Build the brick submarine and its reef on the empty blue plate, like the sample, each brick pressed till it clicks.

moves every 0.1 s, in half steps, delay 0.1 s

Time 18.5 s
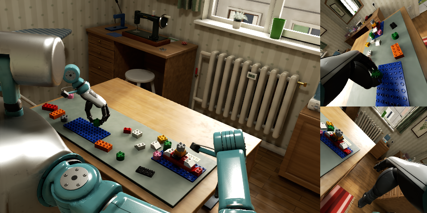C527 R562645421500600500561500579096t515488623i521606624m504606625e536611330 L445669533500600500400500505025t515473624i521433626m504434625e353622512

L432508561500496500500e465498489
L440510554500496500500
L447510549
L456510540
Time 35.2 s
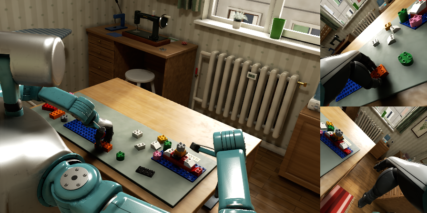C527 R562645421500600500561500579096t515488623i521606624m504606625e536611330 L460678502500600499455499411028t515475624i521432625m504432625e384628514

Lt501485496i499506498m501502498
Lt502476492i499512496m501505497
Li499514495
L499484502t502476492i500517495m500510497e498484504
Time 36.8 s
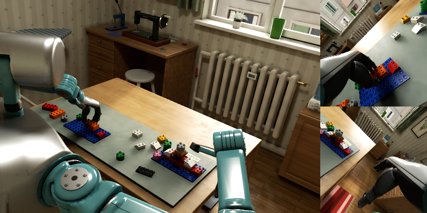C527 R562645421500600500561500579096t515488623i521606624m504606625e536611330 L443672528500600500441500419026t515473624i522433625m504432625e354622513

hold
hold
hold
hold
hold
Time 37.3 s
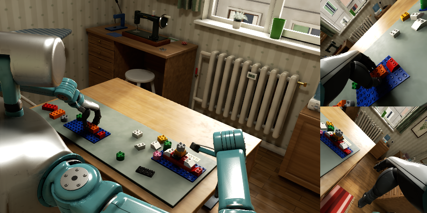C527 R562645421500600500561500579096t515488623i521606624m504606625e536611330 L443674527500600500441500419026t515473624i522433625m504432625e354622513

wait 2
L505502496
L508504493
L505506494
L501506498
L500506500t503476492
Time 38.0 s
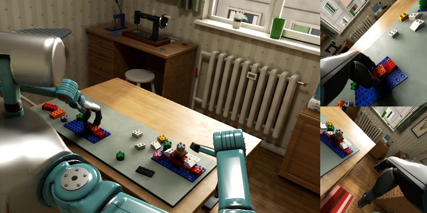C527 R562645421500600500561500579096t515488623i521606624m504606625e536611330 L444675526500600500441500419026t515473624i522433625m504432625e356623513

L500506500
L500506500
hold
L500504500
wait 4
L500512500t504470489i499520494m500511497
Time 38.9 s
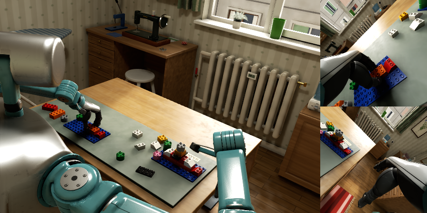C527 R562645420500600500561500579096t515488623i521606624m504606625e536611330 L444675526500600500441500419026t515473624i522433625m504432625e356623513

L500522500t505469488i499520493m500511496
L500532500
L500542500
L500538500496500503500t503468488
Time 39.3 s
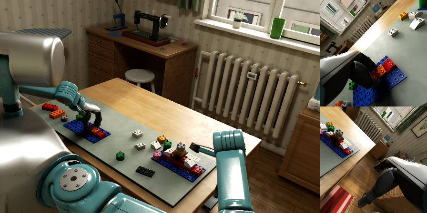C527 R562645420500600500561500579096t515488623i521606624m504606625e536611330 L444677527501600501441502419025t515474624i522434624m504433624e356624513

hold
L498534499
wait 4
L498526499t501483496i499510498m500505499
L498518499t501500500i500501500m500501500
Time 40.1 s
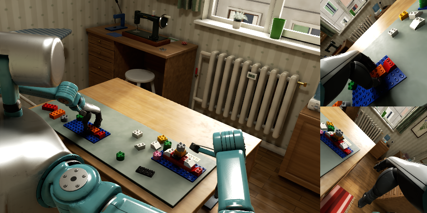C527 R562645420500600500561500579096t515488623i521606624m504606625e536611330 L444677527501600500441501419025t515474624i522434624m504434624e356624513

L500512500t500501500i500499500m500499500
L500504500t500501500i500499500m500498500
L498502499t500501500i500498500m500498500
L500496500t500502500i500497500m500497500
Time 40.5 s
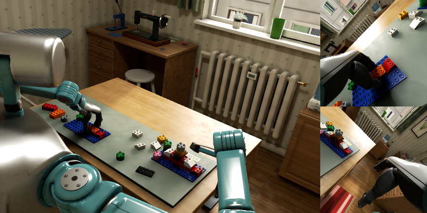C527 R562645420500600500561500579096t515488623i521606624m504606625e536611330 L444677527500600499441499419030t515477624i522432625m504431624e356624513

L496474507t500507500i500491500m500493500
L490450519500496500500i500491500e488470501
L472446549500490500500t500504501i500495501m501495501
L456458579500486500500
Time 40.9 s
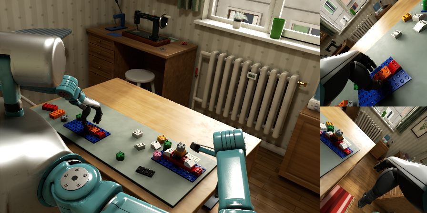C527 R562645420500600500561500579096t515488623i521606624m504606625e536611330 L443670530500600499443499418043t515483624i522424625m504425624e355622513

L447474597500484500500
L444484602500484500500
L444490602500484500500
L442494603502482501500
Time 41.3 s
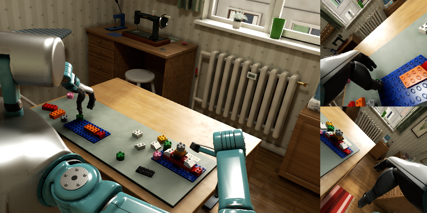C527 R562645421500600500561500579096t515488623i521606624m504606625e536611330 L432665549500600499452499412044t515483625i522424626m504424625e349618511

L443498601502482501500e494490499
L443502601502482501500
L443502604503482499500
L444506602500482500500
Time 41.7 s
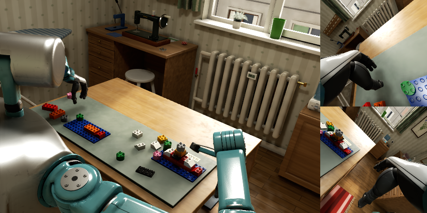C527 R562645421500600500561500579096t515488623i521606624m504606625e536611330 L418665573500600499465499406044t515483625i522424626m504424625e348617511

L447508597500484500500
L453510590502486501500
L458512580502486501500
L461512570502488501500
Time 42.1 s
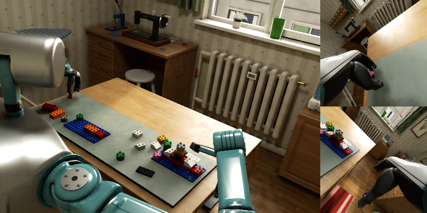C527 R562645421500600500561500579096t515488623i521606624m504606625e536611330 L408667592500600499476499403044t515483625i522424626m504424625e355618513

L469512558503490499500
L475512548503492499500
L481514535502494501500
L488514523502496501500
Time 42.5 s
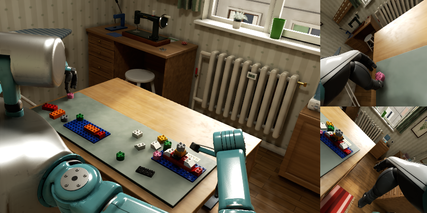C527 R562645421500600500561500579096t515488623i521606624m504606625e536611330 L402669603500600499482499402044t515483625i522424626m504424625e363620515

L494510512
L498504504500498500500
hold
hold
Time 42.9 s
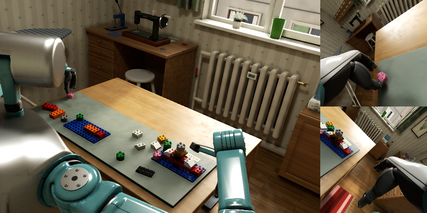C527 R562645421500600500561500579096t515488623i521606624m504606625e536611330 L402670604500600500483500401044t515483625i522424626m504424625e365620515

hold
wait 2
L500520500
L500538500
L501540498
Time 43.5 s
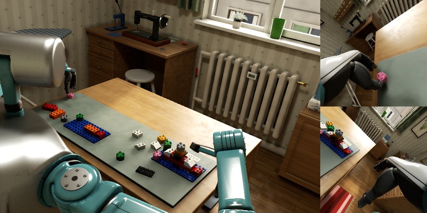C527 R562645420500600500561500579096t515488623i521606624m504606625e536611330 L402673604500600500483500401044t515483625i522424626m504424625e365622515

L502526501502500501500
L500514500
hold
hold
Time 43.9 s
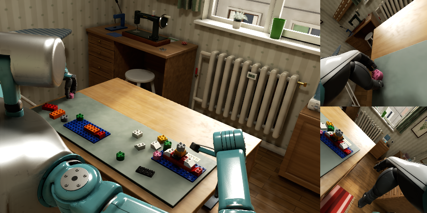C527 R562645421500600500561500579096t515488623i521606624m504606625e536611330 L402678604500600500483500401044t515483625i522424626m504424625e366623515

hold
Lt500491500i500507500m500506500
Lt500487500i500512500m500511500
Lt500492500i500512500m500512500
Lt500494500i499507500m500505500
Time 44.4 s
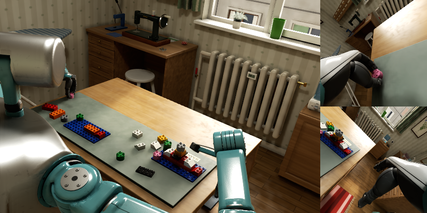C527 R562645421500600500561500579096t515488623i521606624m504606625e536611330 L402678604500600500483500401028t515474625i522432626m504431625e366623515

Lt501496499i499503499m500500499
Lt501489497i499505498m500500499
Lt502485495i500508497m500503498
Lt501484496i500510497m500504499
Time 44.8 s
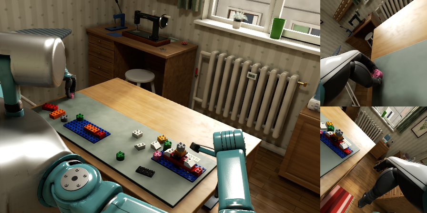C527 R562645421500600500561500579096t515488623i521606624m504606625e536611330 L402678604500600500483500401025t515473625i521433626m504432625e366623515

L503492490t501486496
L507476474500502500500e463482497
L513464450
L518464423498504499500
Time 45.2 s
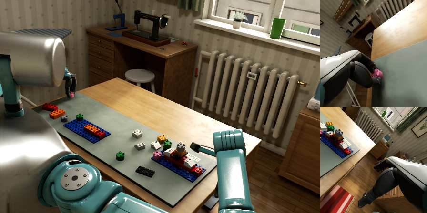C527 R562645421500600500561500579096t515488623i521606624m504606625e536611330 L403673599500600501482500402025t515473624i522433626m504432625e358621514

L522472403498506499500
L523476397498506499500
L524480393500506500500
L524484393
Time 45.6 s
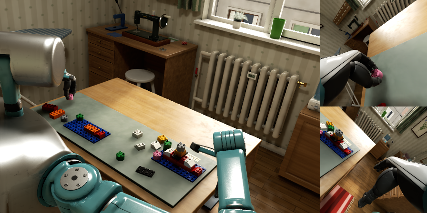C527 R562645421500600500561500579096t515488623i521606624m504606625e536611330 L408668578500600501478501402025t515473624i522433626m504432625e344618509

L524488393498504499500
L526490394496506498500
L524496398497506501500
L522500406497506501500e486490493
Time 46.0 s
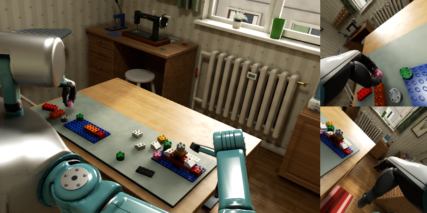C527 R562645421500600500561500579096t515488623i521606624m504606625e536611330 L412666556500600501475501403025t515473624i522433626m504432625e337618506

L521506416e493494496
L518510426498504499500
L514520439
L510526455
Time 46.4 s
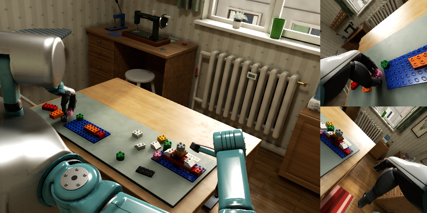C527 R562645420500600500561500579096t515488623i521606624m504606625e536611330 L416668542501600501472501404025t515473624i522433626m504432625e336617505

L507528470
L505526487
L502520496499502502500
L500512500
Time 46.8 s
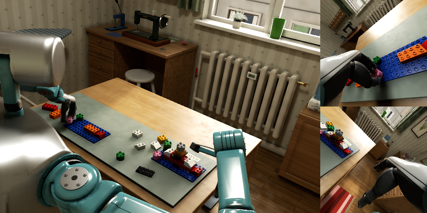C527 R562645421500600500561500579096t515488623i521606624m504606625e536611330 L417674537500600500472500404025t515473624i522433626m504432625e337619505

hold
hold
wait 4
L501500498501496498500
L499502497501494498500
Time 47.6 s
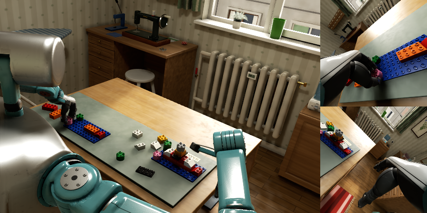C527 R562645421500600500561500579096t515488623i521606624m504606625e536611330 L417674536500600500473500404025t515473624i522433626m504432625e337619506

L499506497t502487497i499511497m500505498
L501510498
hold
hold
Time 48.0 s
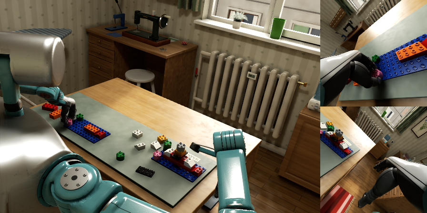C527 R562645421500600500561500579096t515488623i521606624m504606625e536611330 L417675536500600500474500403025t515473624i522433626m504433625e337620506

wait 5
L500508500t503478493i499515495m500507498
L500514500t504469489i499521493m500510497
L500522500t504469488
L500528500t504469488
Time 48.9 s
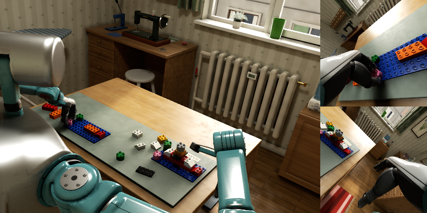C527 R562645420500600500561500579096t515488623i521606624m504606625e536611330 L417676536501600501474501403023t515473624i522435625m504434625e337621506

L500524500m501509497
hold
hold
hold
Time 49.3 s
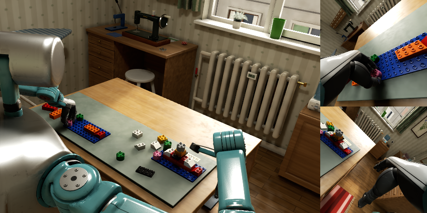C527 R562645420500600500561500579096t515488623i521606624m504606625e536611330 L417677536501600501474501403023t514473624i523436625m504434624e337621506

Lt504471489i498518493m501508497
Lt504471490i498517494m501507498
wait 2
L498516499t502485496i499509498m500504499
L500510500t500500499i500501500m500501500
L500506500t500501500i500499500m500499500
L500502500t500501500i500498500m500498500
L500500500t500501500i500497500m500498500
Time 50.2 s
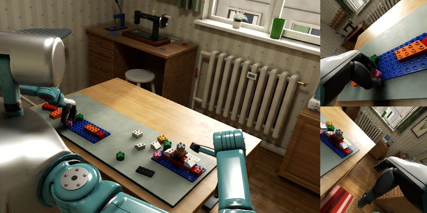C527 R562645421500600500561500579096t515488623i521606624m504606625e536611330 L418677536501600501474501403027t514476624i523435625m504433625e337621506

L500494500t500502500i500497500m500497500
L496474503499494502500t501505500i500493500m500494500
L493456505500488500500t501504500i499494500m500495500
L489456512500478500500m500498500
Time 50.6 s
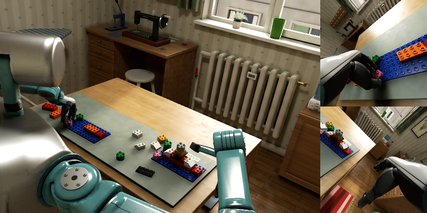C527 R562645421500600500561500579096t515488623i521606624m504606625e536611330 L417672537500600500478500402037t515480624i522428625m504427625e338619506

L484470518500468500500
L482482522500462500500t500499500
L480488521500462500500m500500501e518492509
L480492521500462500500
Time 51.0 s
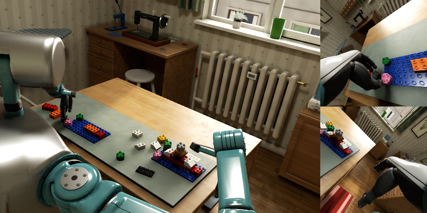C527 R562645421500600500561500579096t515488623i521606624m504606625e536611330 L413667541501600500503500400037t515480624i522427625m504427625e340618507

L482494522500462500500
L482496522500460500500
L480496521501462503500
L480498521501462503500
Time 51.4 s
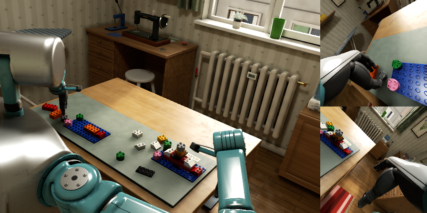C527 R562645421500600500561500579096t515488623i521606624m504606625e536611330 L410666545501600500527500404037t515479624i522427625m504427626e343618509

L482500522500462500500
L480502521500462500500
L480502521500462500500
L480504521500462500500
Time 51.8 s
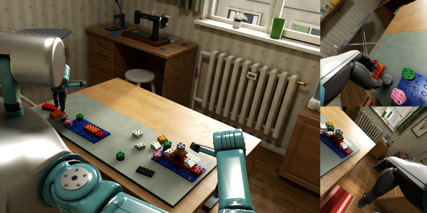C527 R562645421500600500561500579096t515488623i521606624m504606625e536611330 L405666550500600500555500417037t515479624i522427625m504427626e348619511

L480504521500462500500
L482508522500462500500
L482510522502462501500e521500507
L484514518502468501500
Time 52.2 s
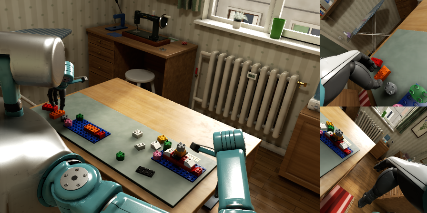C527 R562645421500600500561500579096t515488623i521606624m504606625e536611330 L401667554500600500574500432037t515479624i522427625m504427626e351620512

L488516514500478500500
L495514506500488500500
hold
hold
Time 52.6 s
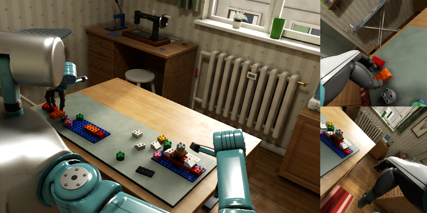C527 R562645421500600500561500579096t515488623i521606624m504606625e536610330 L399670556500600501583500444037t515479624i522427625m504427626e353621513

hold
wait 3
L498520499498502499500
L496538498497502501500
L496540498
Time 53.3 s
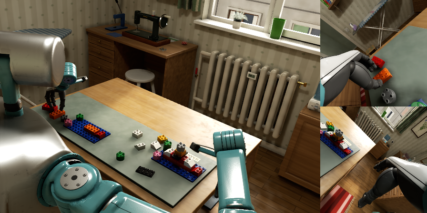C527 R562645420500600500561500579096t515488623i521606624m504606625e536610330 L399671556500600500582500443037t515479624i522427625m504427626e353621512

L500528500
hold
L501504498
hold
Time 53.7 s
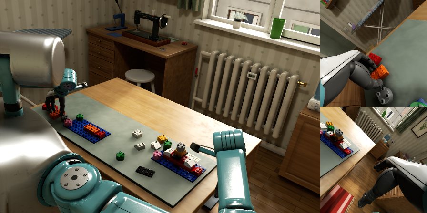C527 R562645421500600500561500579096t515488623i521606624m504606625e536610330 L399677556500600500582500443037t515479624i522427625m504427626e353624512

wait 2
Lt500495500i499505500m500506499
Lt500489500i499510500m500511499
Lt500495500i500506500m500502500
Lt501494498i500502499m500501499
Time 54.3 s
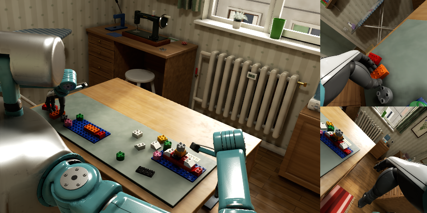C527 R562645421500600500561500579096t515488623i521606624m504606625e536610330 L399677556500600500582500443029t515476624i521431625m504432625e353624512

Lt501484495i500507497m501504498
Lt502475492i499514496m501508497
L503488499500506500500t502477493
L507466495500512500500t502477493i499516496m500510497
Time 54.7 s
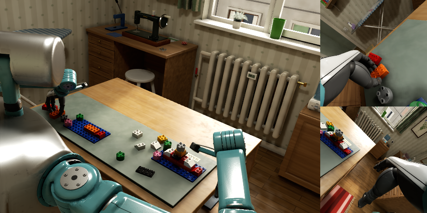C527 R562645421500600500561500579096t515488623i521606624m504606625e536610330 L399677556500600500582500442026t515473624i521432625m504431625e353623512

L514456491500522500500
L521462486500532500500
L525472486500538500500
L526480484500538500500
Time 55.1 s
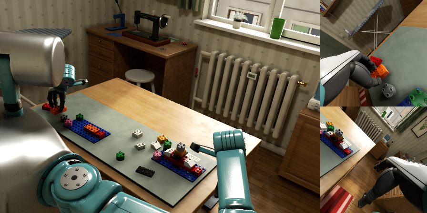C527 R562645420500600500561500579096t515488623i521606624m504606625e536610330 L402670554500600500572500431026t515473624i521432625m504432625e351621512

L526486484500538500500
L527490483500540500500e484488496
L527492483498540499500
L526492484498540499500
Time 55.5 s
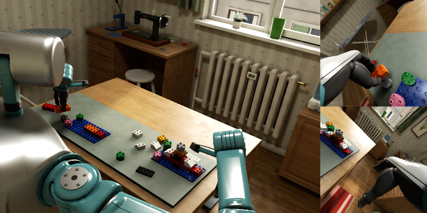C527 R562645421500600500561500579096t515488623i521606624m504606625e536611330 L407667551499600500550500414026t515473624i521432625m504432625e349619511

L526494484501538498500
L526496484501538498500
L526498484500540500500
L526498484500540500500
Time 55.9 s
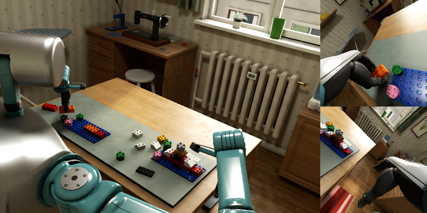C527 R562645421500600500561500579096t515488623i521606624m504606625e536611330 L413666547500600500524500403026t515473624i521432625m504432625e346618510

L527500483500538500500
L526500484498538499500
L526502484498540499500
L526502484500540500500
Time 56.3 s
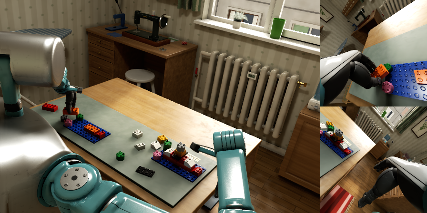C527 R562645421500600500561500579096t515488623i521606624m504606625e536611330 L419665544500600500492499400026t515473624i521432625m504432625e344618509

L527504483501540498500
L527504483501540498500e493494496
L524506483500538500500
L526508484500538500500
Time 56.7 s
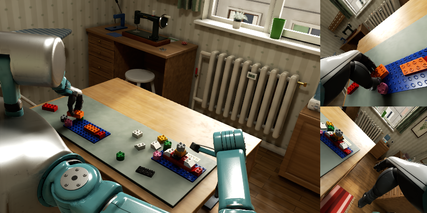C527 R562645421500600500561500579096t515488623i521606624m504606625e536611330 L424666540500600500467500406026t515473624i521432625m504432625e342618509

L524516485498536499500
L520524488498530499500
L513530493500520500500
L506530497
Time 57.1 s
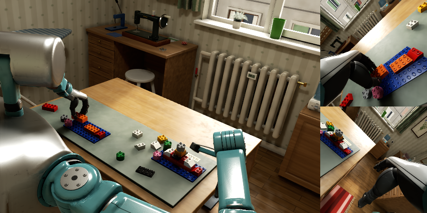C527 R562645421500600500561500579096t515488623i521606624m504606625e536611330 L429670537500600500443500418026t515473624i521432625m504432625e342619508

L501522498
hold
hold
L499500502
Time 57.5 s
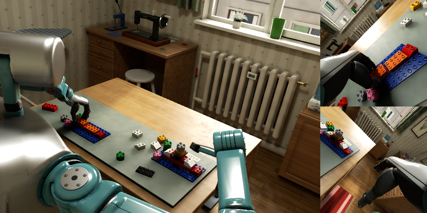C527 R562645421500600500561500579096t515488623i521606624m504606625e536611330 L430674537500600500441500419026t515473624i521432625m504432625e342620508

hold
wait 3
L505500498500504500500
L509502496500508500500
L507504495
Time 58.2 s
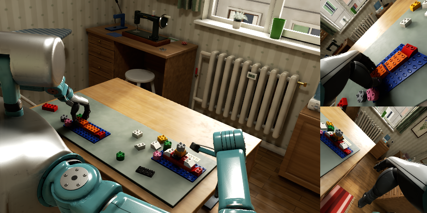C527 R562645421500600500561500579096t515488623i521606624m504606625e536611330 L430674537500600500440500420026t515473624i521432625m504432625e342620508

L504506497
L501506498
L500506500
hold
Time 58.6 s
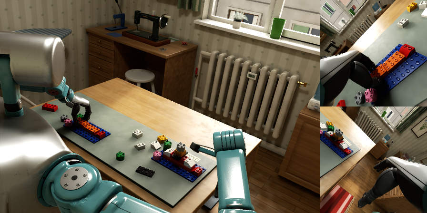C527 R562645421500600500561500579096t515488623i521606624m504606625e536611330 L431675536500600500439500421026t515473624i521432625m504432625e343621509

hold
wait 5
L500512500t502471489i500518493m500511496
L500520500t502470488i500519493
L500530500t503468488i500520493m501512496
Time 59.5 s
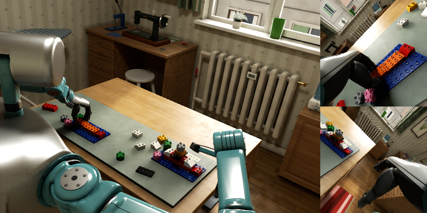C527 R562645420500600500561500579096t515488623i521606624m504606625e536611330 L431676536500600500439501421025t515473624i521433624m503433624e343621508

L500538500
L500536500
hold
hold
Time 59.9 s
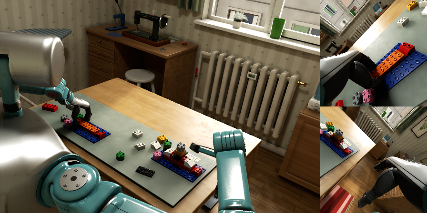C527 R562645420500600500561500579096t515488623i521606624m504606625e536611330 L431677536501600501439501421025t515474624i522434624m504434624e343622508

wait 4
L498522499t502482495i499510497m500506498
L500516500t501500500i500501500m500501500
L500508500t500501500i500499500m500499500
L500502500t500501500i500498500m500498500
L500500500t500501500i500498500m500498500
